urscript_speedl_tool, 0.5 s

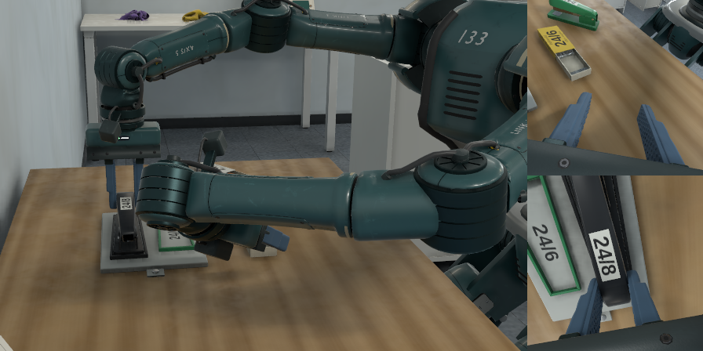R -212 394 1141, -1 100 1, -98 0 -19, 28. L 1 366 920, 48 50 72, 83 0 -55, 52. Base. Camera 445, 0 29 96, 100 -1 0

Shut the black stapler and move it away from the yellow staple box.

speedl(in_tool([0.001, 0.000, 0.003, -0.01, -0.01, 0.00]), a=5) # right
rq_move(163) # right
speedl(in_tool([0.000, 0.000, 0.000, 0.00, 0.00, 0.00]), a=5) # left
rq_move(134) # left
set_base([0.000, 0.000, 0.000])
